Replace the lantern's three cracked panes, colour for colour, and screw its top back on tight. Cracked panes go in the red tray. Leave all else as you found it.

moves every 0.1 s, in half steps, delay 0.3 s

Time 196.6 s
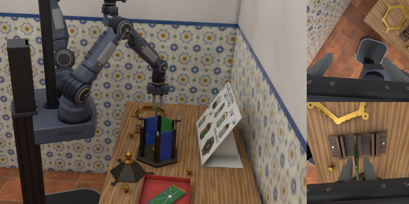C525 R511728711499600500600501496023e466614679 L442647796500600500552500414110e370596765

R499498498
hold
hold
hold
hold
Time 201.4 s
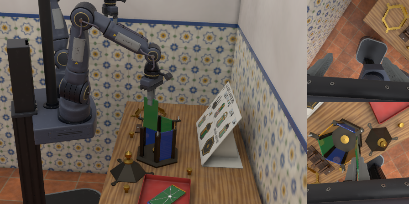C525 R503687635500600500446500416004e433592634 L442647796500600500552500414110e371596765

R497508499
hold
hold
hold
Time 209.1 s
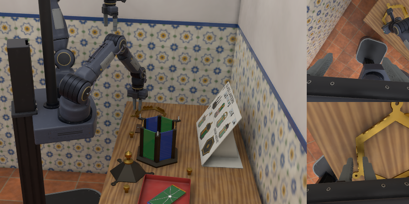C525 R483758762500600500595500470021e456643712 L442647796500600500552500414110e370596765

hold
R499498498500500500480
hold
hold
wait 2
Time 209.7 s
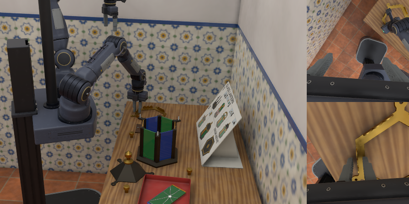C525 R484760762500600500595500470021e457646713 L442647796500600500552500414110e370596765

hold
hold
hold
R499476498
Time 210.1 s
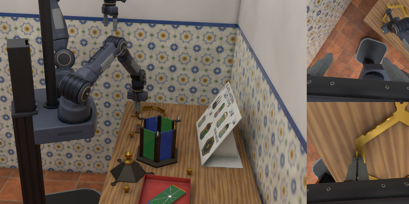C525 R483760762500600500595500470002e457646713 L442647796500600500552500414110e370596765

R499452498
R499424498
R500410491
R505400469499508498500
R513398440499514498500
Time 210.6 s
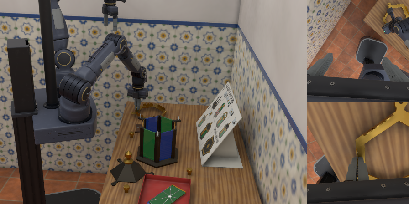C525 R483754762499600500595501469002e457643712 L442647796500600500552500414110e370596765

R518408413499520498500
R520418399499524498500
R521424392499526498500e483424428
R522426391499526498500
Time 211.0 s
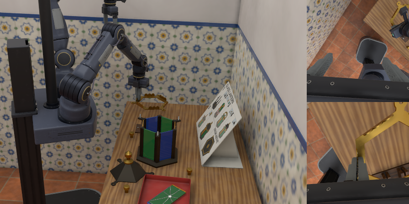C525 R485734754499600501593501463002e455627703 L442647796500600500552500414110e370596765

R522430391496526497500
R522436387496526497500
R522446385497526499500
R525454379497528499500
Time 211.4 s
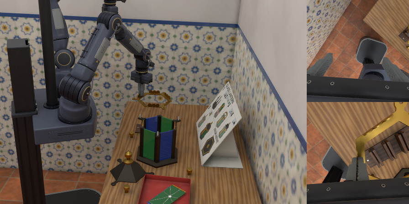C525 R490719732499600501584501446002e453611688 L442647796500600500552500414110e370596765

R526466376497528499500
R525476374498530496500
R524484372498530496500
R524488372497530499500e492486446
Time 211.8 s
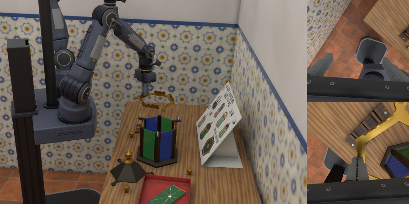C525 R495709708499600500572500430002e450601670 L442647796500600500552500414110e371596765

R524492377497528499500
R522496389497526499500
R515512426496518497500
R507528465
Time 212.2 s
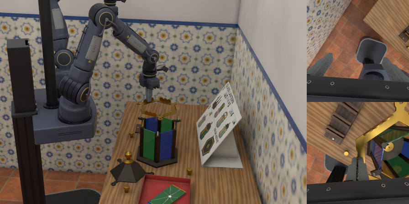C525 R501706682500600500555500417002e448596655 L442647796500600500552500414110e371596765

R500524491497502499500
hold
hold
R499496498
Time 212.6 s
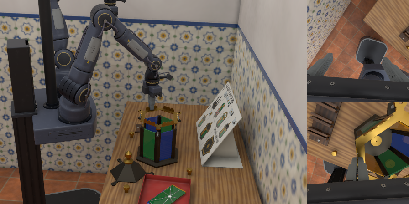C525 R504710669500600500546500411002e450596650 L442647796500600500552500414110e371596765

R499498498496500497500
R500502500
R500506500495500498500
R499508498
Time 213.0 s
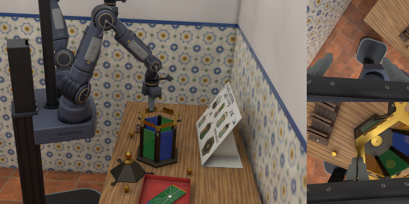C525 R504710669500600500546500411002e451597650 L442647796500600500552500414110e370596765

R499508498
R499510498
R499508498
R499508498
